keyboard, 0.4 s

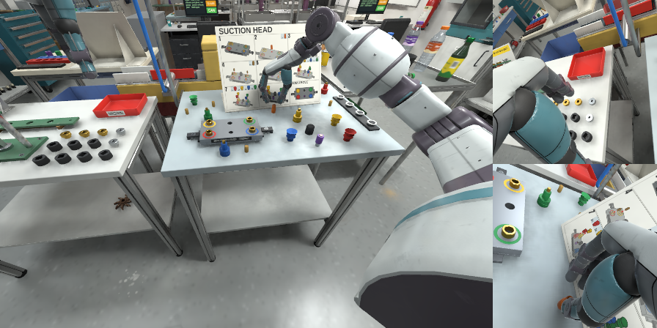R 106 310 670, 0 100 0, -93 0 36, 25, tips 22 35 154, 34 81 155, 9 80 154. L -332 109 409, 0 100 0, 62 0 -78, 119, tips 22 14 152, 30 -130 154, 6 -130 154. Base. Camera 374, 0 71 71, 100 0 0

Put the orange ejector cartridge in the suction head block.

R> d7 f16 w4
